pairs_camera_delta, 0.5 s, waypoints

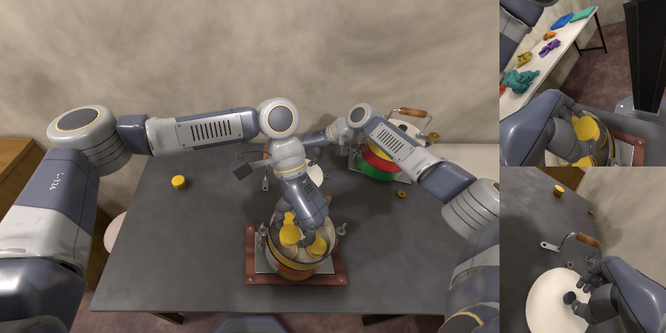R 185 -17 759, -1 64 77, -90 -34 28, 20, tips 15 29 124, 21 64 126, 4 64 125, -12 65 122, -27 66 109. L 84 137 462, -13 73 67, -70 -55 45, 23, tips 16 -20 124, 15 -71 125, 7 -45 63, -10 -43 56, -22 -42 51. Base. Head 0 50. Camera 1419, 0 -64 -77

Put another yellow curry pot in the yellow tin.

R: position x=-1 y=+0 z=+0 rotation rx=+0.0 ry=-0.3 rz=-0.4 grip=+1 thumb thumb_x=+0 thumb_y=+0 thumb_z=+0 index index_x=+0 index_y=+1 index_z=-1 middle middle_x=+0 middle_y=+0 middle_z=-1 little little_x=+0 little_y=+0 little_z=+0 | L: position x=+6 y=+28 z=+30 rotation rx=+0.1 ry=+0.4 rz=-0.2 grip=-16 thumb thumb_x=+1 thumb_y=-15 thumb_z=-3 index index_x=+2 index_y=+15 index_z=-3 middle middle_x=+0 middle_y=+1 middle_z=+1 ring ring_x=+0 ring_y=+0 ring_z=+0 little little_x=+1 little_y=+1 little_z=+1 | base forward=-1 left=-1 turn_left=+0.0 | head pan=-0.1 tilt=+0.0
